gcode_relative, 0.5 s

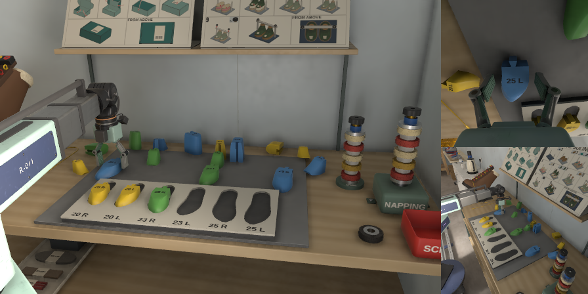R 556 436 32, 0 0 -100, 50 -86 0, 77. Base. Camera 38 -641 532, 63 68 -37, 73 -68 -2

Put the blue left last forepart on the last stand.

G91 G1 X0.3 Y0.4 Z-0.3 A0.0 B-0.1 C-0.6 S43.8
